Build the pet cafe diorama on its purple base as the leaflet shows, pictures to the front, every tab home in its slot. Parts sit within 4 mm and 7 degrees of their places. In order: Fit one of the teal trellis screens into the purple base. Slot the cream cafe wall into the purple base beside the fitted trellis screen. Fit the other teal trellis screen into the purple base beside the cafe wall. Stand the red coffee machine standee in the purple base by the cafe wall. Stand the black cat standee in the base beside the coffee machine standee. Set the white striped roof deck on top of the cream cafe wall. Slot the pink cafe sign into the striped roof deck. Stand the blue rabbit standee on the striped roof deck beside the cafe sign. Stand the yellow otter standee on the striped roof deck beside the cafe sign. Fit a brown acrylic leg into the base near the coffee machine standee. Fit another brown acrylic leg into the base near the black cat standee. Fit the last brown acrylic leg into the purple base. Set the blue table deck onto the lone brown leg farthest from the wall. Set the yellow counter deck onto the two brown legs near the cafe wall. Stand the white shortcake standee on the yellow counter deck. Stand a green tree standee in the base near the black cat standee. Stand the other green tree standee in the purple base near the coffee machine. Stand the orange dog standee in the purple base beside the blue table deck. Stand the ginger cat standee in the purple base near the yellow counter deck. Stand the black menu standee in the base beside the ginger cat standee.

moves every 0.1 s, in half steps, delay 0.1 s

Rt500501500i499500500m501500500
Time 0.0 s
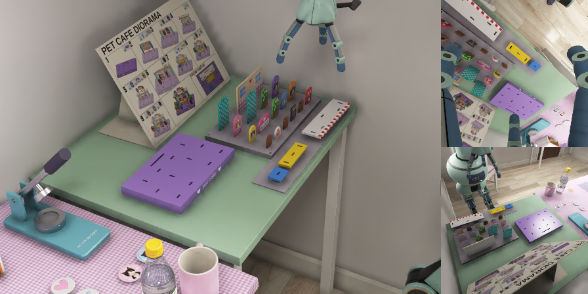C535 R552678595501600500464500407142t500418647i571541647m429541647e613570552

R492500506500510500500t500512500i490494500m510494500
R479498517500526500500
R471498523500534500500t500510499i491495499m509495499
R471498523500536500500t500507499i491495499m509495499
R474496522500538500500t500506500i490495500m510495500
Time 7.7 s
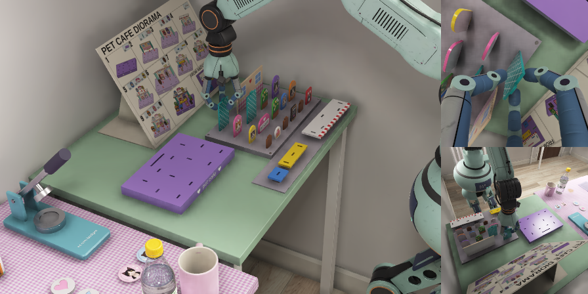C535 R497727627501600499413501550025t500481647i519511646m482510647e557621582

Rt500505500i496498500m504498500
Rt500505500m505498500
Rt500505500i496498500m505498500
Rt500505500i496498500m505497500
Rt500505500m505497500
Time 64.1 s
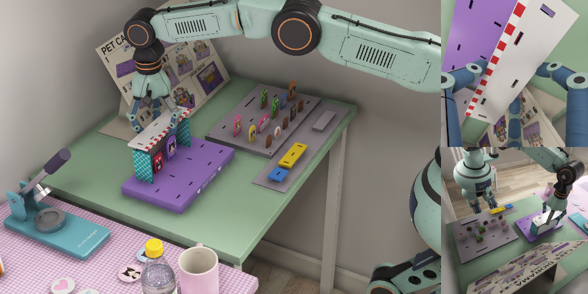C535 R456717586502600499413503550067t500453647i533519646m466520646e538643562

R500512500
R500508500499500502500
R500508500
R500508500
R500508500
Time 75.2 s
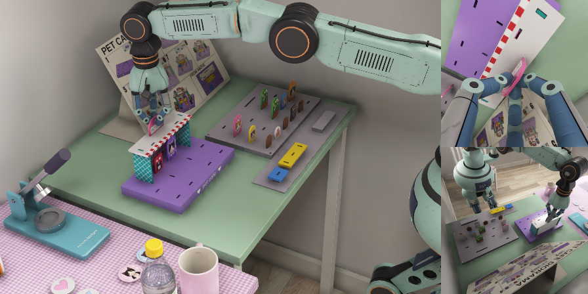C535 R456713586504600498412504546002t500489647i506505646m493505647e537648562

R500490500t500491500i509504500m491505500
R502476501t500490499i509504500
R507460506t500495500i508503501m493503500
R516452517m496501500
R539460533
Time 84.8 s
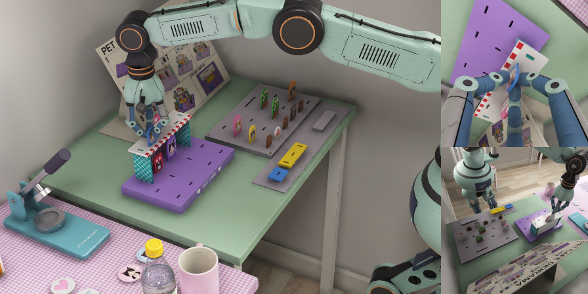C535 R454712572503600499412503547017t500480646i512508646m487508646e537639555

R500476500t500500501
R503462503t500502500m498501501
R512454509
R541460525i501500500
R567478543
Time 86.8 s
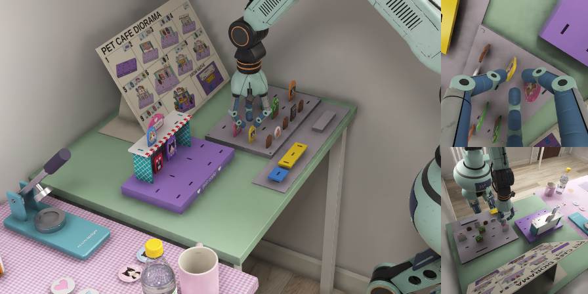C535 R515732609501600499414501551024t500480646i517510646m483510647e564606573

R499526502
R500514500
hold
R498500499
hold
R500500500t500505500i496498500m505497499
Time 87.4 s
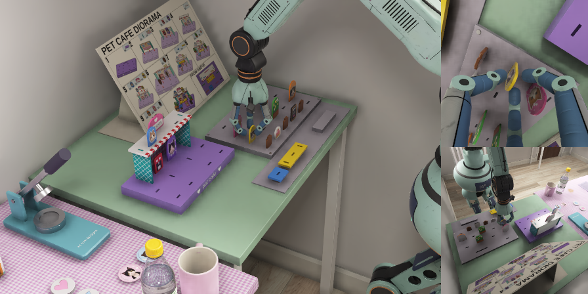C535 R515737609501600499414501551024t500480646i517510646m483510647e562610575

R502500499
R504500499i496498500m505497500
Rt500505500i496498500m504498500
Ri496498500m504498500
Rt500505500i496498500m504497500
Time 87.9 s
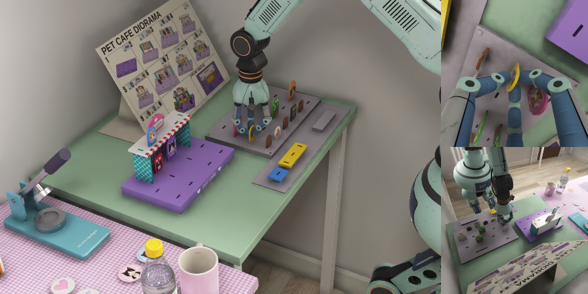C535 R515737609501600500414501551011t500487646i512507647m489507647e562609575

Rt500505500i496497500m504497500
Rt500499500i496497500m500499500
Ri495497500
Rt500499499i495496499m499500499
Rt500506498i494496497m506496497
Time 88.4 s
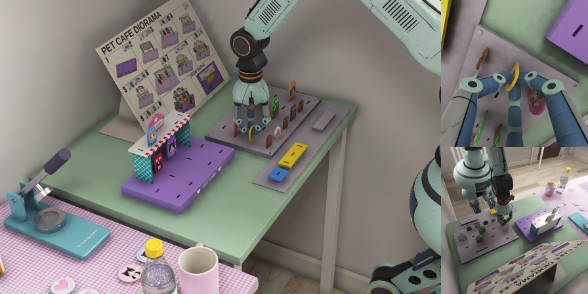C535 R515737609501600499414501551006t500487647i508505647m490506647e562609575

Rt500516493i485491489m517490490
Rt500523487i477486480m526485481
Rt500524485i475484477m526484479
Rm526484478
Ri475484478
R500492500
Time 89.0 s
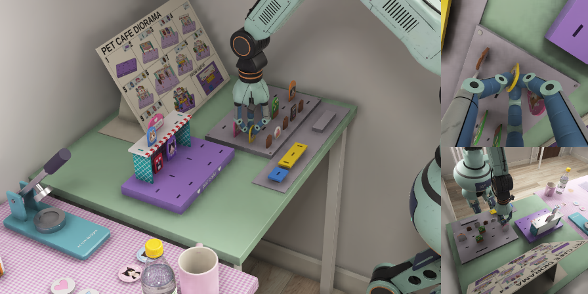C535 R515737609501600499414501551000t500490646i505504646m494504645e562609575

R500480500
R494466498
R486454496
R466442489
R446436484
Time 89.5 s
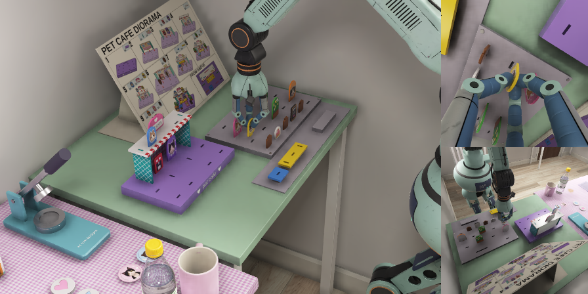C535 R514730608501600500414501551000t500490646i505504646m494504645e564606573

R431436480
R423438478
R420442475500498500500
R420444475
R416448474
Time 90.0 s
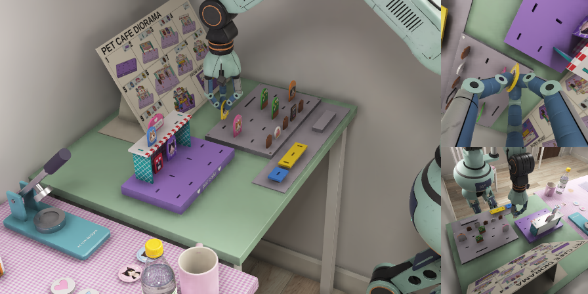C535 R496713603501600500414501551000t500490646i505504646m494504645e561606568

R416452474
R414460473
R417472476
R437498481499498502500
R459524489
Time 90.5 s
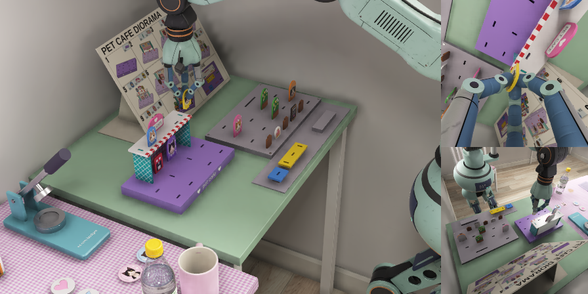C535 R473701596502600500414501551000t500490646i505504646m494504645e551618565

R481534495
R494532498
R500518500
hold
hold
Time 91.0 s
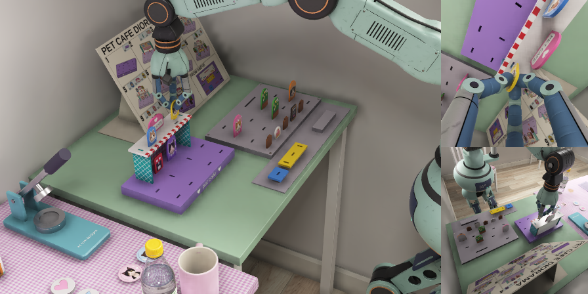C535 R467708594501600500413501550000t500490646i505504646m494504645e546625565

R500506500499502498500
R500514500497502495500
R500516500497500495500
R500510500
R500508500
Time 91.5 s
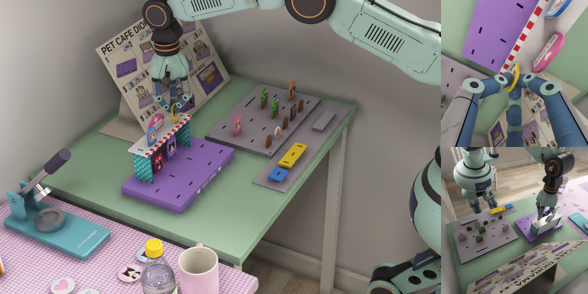C535 R467710594503600498414504550000t500490646i505504646m494504645e545628566

R500508500
R500510500
R500510500
hold
hold
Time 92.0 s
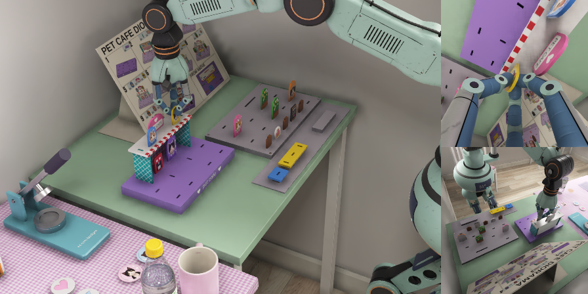C535 R467712594503600498414504550000t500490646i505504646m494504645e545629566

hold
R500504500t500519489i478486482m522486483
Rt500508496i490494494m510494494
R500502500t500499500i501500500m499500500
Rt500497500i502501500m498501500
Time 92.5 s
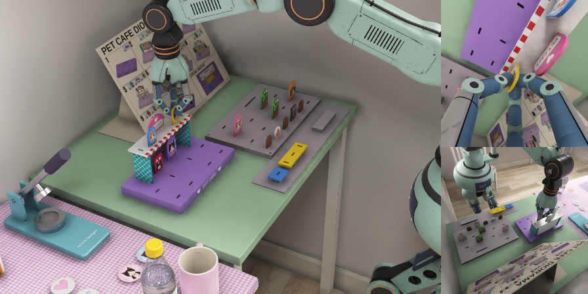C535 R467712594503600498414504550000t500490646i505504646m494504645e545629566

Rt500496500i504502500m496502500
Rt500494500i507504500m494503500
R500490500t500494500i507503500m494503501
R500476500t500498500
R506460500m497501501
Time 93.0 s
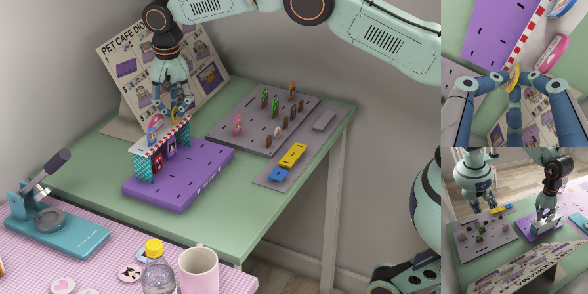C535 R467711594504600498414504550014t500482647i511508646m488508646e545629566

R513454499501500498500
R511468499
hold
hold
hold
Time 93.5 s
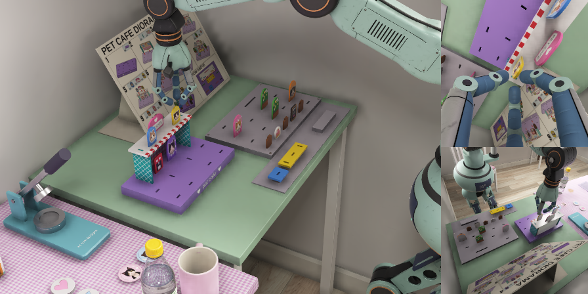C535 R469703594504600499414504550017t500483647i514509646m486508647e547624565

R540496496509500496500t500497500i503501500m497501500
R581494492519500491500
R600502491524500488500
R600522495524500486500m499501500
R596538498524500486500
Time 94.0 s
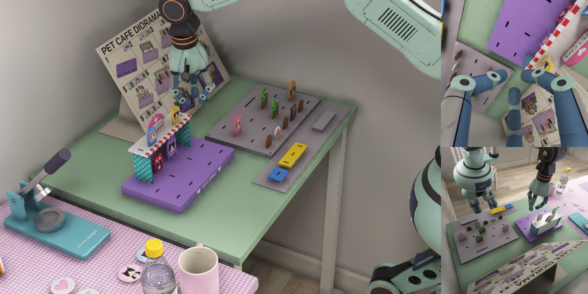C535 R483703593509599510414503551023t500480647i516509646m483509647e554611561

R591546501527502484500
R588552502527502484500
R587556506527500484500
R582562509526500486500
R576568512524500486500
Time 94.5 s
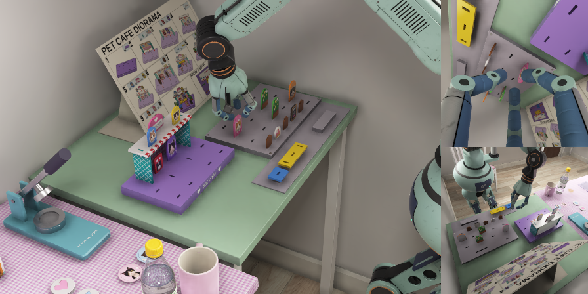C535 R509715595522592533414502552023t500480647i517510646m483510647e560603556

R562572516522500487500
R548574521517500490500
R530564520510500494500
R516550517
R507538512
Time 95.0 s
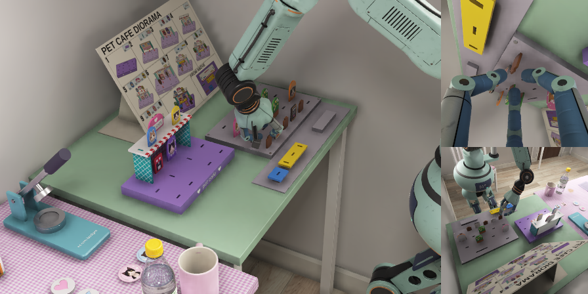C535 R524733600530582549414501552023t500480647i517510646m483510647e553610557

R504526507
R501516502
hold
R500500500
hold
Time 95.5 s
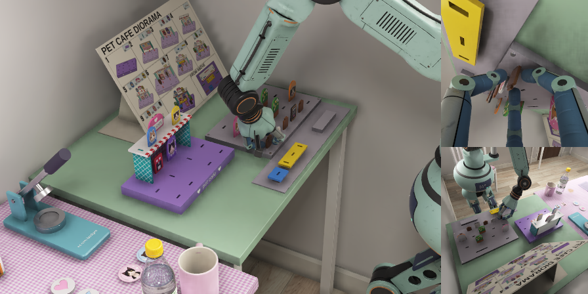C535 R525740601530582549414501552023t500480647i517510646m483510647e551615559

Rt500505500i496498500m504497500
hold
R502500501t500505500m504497500
Rt500505500i496498500m505497500
Rt500505500i496498500m505498500
Rt500505500i496498500m505498500
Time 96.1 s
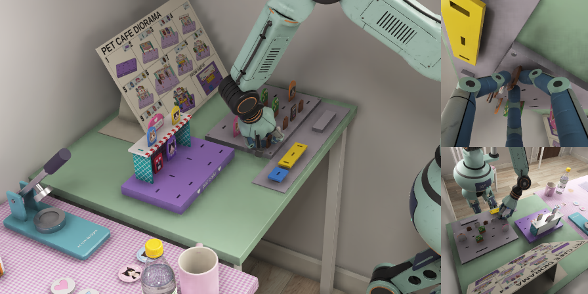C535 R526740602530582549414501552010t500488647i512507647m489506647e551614559

Ri496497500m505497500
Rt500500499i496497500m501499500
Rt500499499i495497500m500499499
Ri495496499
Rt500505498i494496496m507496496
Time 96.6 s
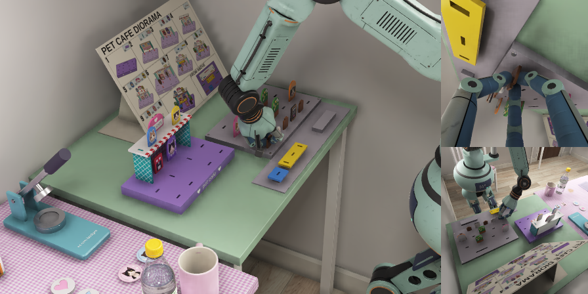C535 R526740602530582549414501552006t500487647i508505648m491505647e551614559

Rt500515493i485490488m518490489
Rt500522487i476485479m526485480
Rt500523486i474484477m527484478
hold
R500498500
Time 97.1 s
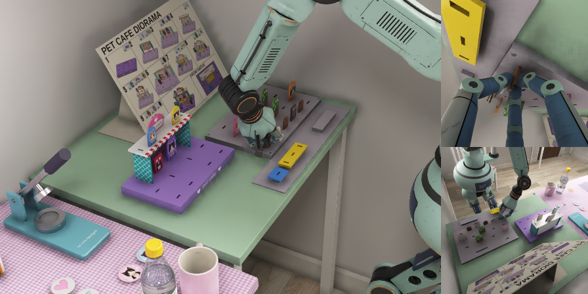C535 R526740602530582549414501552000t500490646i505504646m495504645e551614559

R500490500
R500480500
R497464497
R491452494500494500500
R479448486500482500500
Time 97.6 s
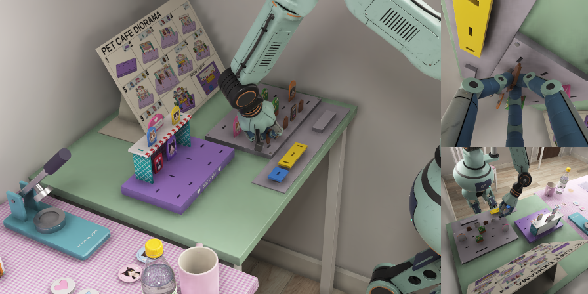C535 R525734601530582549414501551000t500490646i506504646m495504645e553612558

R467452477501470498500
R458460472501464498500
R456470470500462500500
R456478470500464500500
R456482470500464500500
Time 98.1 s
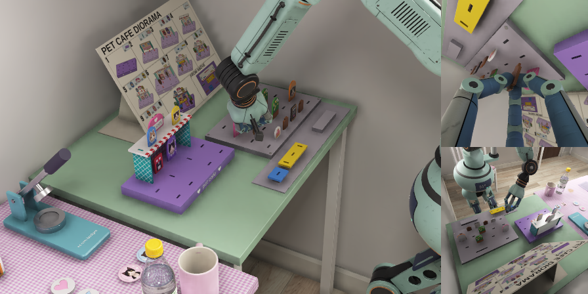C535 R515723595515582555403501524000t500490646i506504646m495504645e558604552

R456484472500462500500
R458486472499462502500
R458490472499464502500
R460490473500464500500
R458492472500464500500
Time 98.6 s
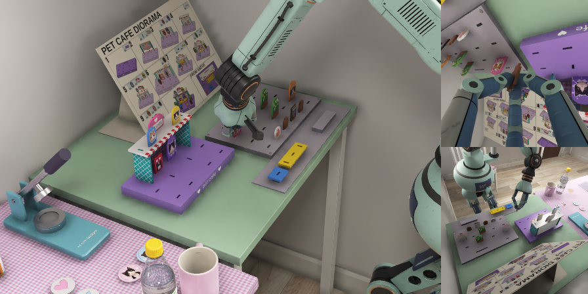C535 R502720587495582557401501490000t500490646i506504646m495504645e560601547

R458494472500464500500
R460494473500464500500
R458494472499462502500
R458498472499462502500
R457500474500464500500
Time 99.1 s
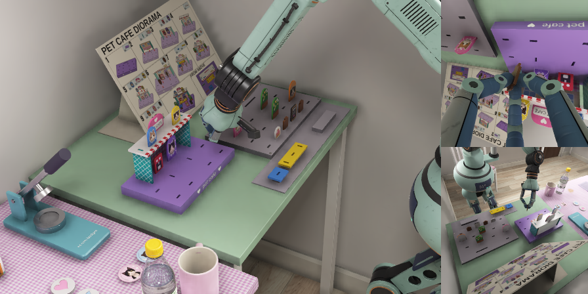C535 R490718579476582552410501456000t500490646i506504646m495504645e561600545

R455502474500464500500
R453504473500462500500
R453506473500462500500
R451510473499464502500
R449520474499464502500
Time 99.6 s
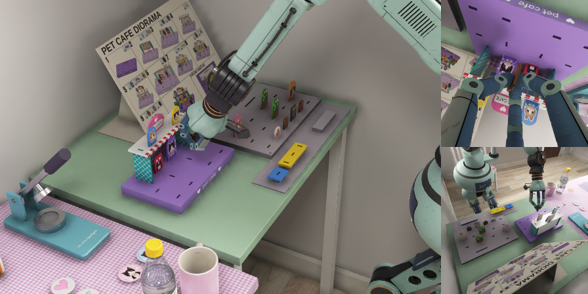C535 R477719572460582541430501428000t500490646i506504646m495504645e559601545

R450532477500464500500
R458542487500474500500
R469550498499484502500
R481544503
R486532505
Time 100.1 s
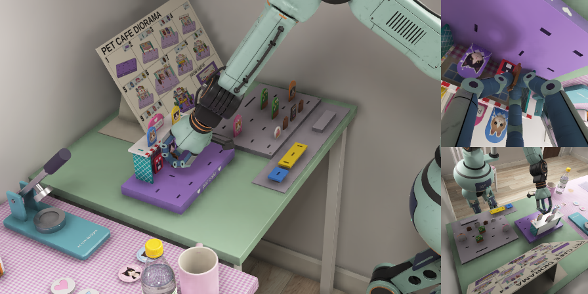C535 R466730568451582530449501414000t500490646i506504646m495504645e552609546

R493516502
R498506501
hold
hold
R502504501501502498500
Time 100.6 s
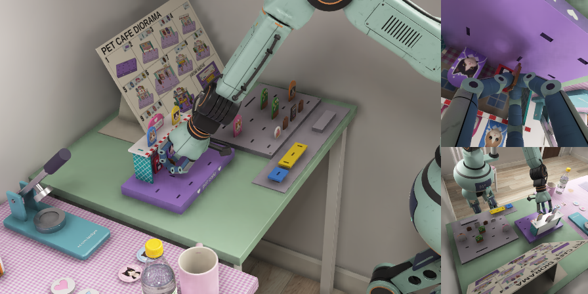C535 R465733568451582530449501414000t500490646i506504646m495504645e549613546

R502510501503502497500
R502512501
R500510500
R499508502
R500508500
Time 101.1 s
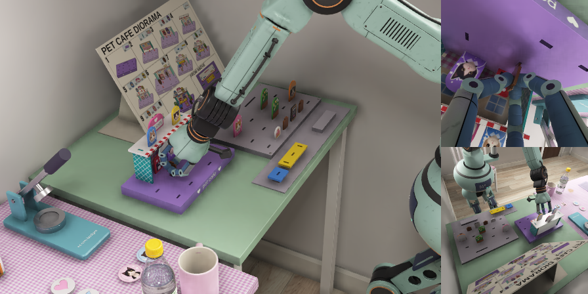C535 R465735568452582531448503414000t500490646i506504646m495504645e548614546

R500512500
R500516500
R500510500
hold
hold
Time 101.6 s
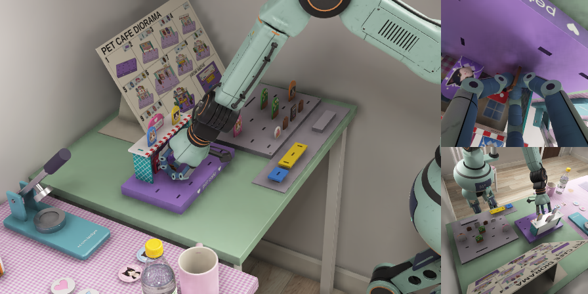C535 R465738568452582531449503414000t500490646i505504645m495504645e547616546

Rt500517491i480488485m520488485
R500500500t500506497i493496496m507495496
Rt500499500i501500500m499500500
Rt500497500i503501500m497502500
Rt500495500i504502500m496502500
R500500500t500494500i506503500m494503500
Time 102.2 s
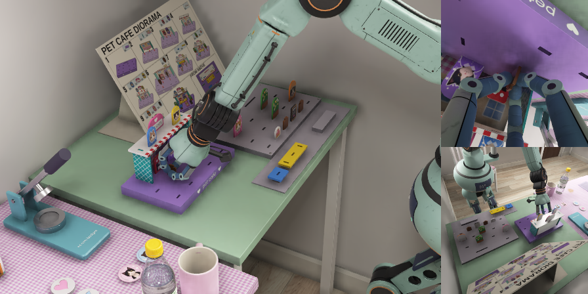C535 R465738568452582531449503414004t500487646i507505646m493505646e547616546

R505490497t500495500i507503501m494503501
R512480493500502500500t500499500m495502501
R522466493500504500500
R526458496500504500500
R519472499
